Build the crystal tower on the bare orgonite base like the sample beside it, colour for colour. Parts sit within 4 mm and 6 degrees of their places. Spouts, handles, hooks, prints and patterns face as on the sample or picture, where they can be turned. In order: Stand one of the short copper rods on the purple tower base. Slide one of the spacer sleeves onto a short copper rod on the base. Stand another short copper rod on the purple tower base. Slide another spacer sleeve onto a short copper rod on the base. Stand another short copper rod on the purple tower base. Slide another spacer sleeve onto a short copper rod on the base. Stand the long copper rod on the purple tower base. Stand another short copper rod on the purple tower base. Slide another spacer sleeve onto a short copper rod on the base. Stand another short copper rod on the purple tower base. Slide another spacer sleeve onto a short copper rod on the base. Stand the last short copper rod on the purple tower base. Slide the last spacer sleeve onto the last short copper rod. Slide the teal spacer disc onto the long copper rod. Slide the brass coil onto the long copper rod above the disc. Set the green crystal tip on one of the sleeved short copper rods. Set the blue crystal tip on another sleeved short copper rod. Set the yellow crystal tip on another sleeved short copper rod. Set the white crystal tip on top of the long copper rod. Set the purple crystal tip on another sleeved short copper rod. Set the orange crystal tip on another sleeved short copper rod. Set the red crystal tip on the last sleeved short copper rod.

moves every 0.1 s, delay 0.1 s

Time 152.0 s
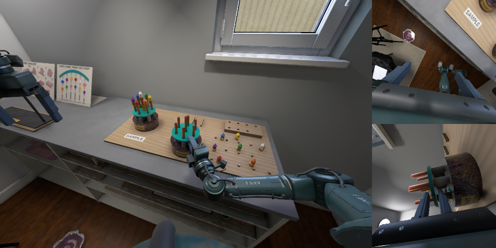C537 R505597353469499595500600501031e596586293 L394553324500600501599500514110e383502249 E492536

hold
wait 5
R501501500
hold
hold
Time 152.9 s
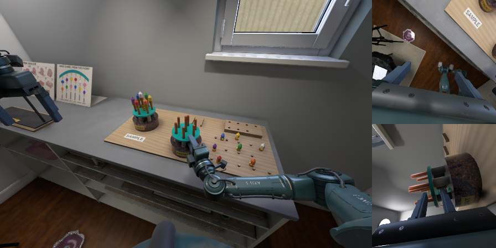C537 R506597353469499595500600501032e596586293 L394553324500600501599500514110e383502249 E492536

hold
R502500492
R505499483499500499500
R511496480498498496500
R516491484497496492500
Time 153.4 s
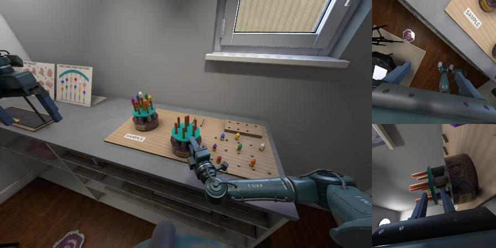C537 R507597349469499595500600501032e597587291 L394553324500600501599500514110e383502249 E492536

R519487491496494488500
R519485496495493485500
R519485498494493483500
R518485498494493484540
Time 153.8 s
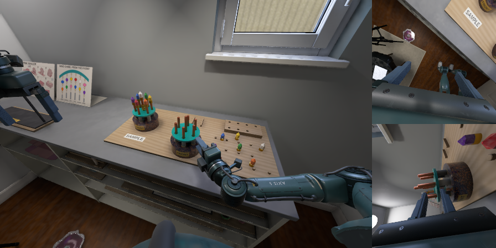C537 R514592345463510592517599496032e608577289 L394553324500600501599500514110e383502249 E492536

R518485499494493484540
R519486499494492484540
R519486498494492484540
R519487498494493484538
